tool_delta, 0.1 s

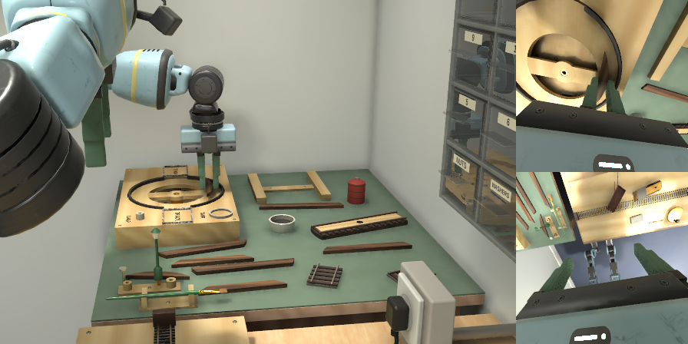R -181 197 720, 0 100 0, 17 0 -99, 110. L -105 454 1317, 0 100 0, 99 0 13, 16. Base. Camera 1316, 0 31 95, 100 0 0

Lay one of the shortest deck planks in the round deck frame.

R500500500 L499501506500500500495 B500500500
